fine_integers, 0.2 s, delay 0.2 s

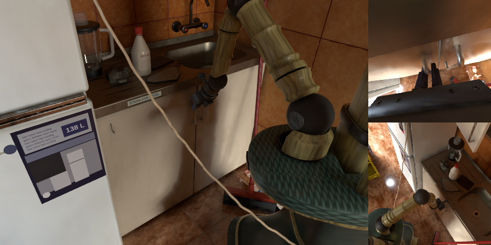R 400 -417 662, 41 -41 -82, -71 -70 0, 10. Camera 309 631 1282, 11 -82 -56, -99 -14 1
40017,-41721,66195,25744,-10776,8185,991

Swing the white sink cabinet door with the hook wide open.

38325,-39797,66089,25822,-11352,7608,0
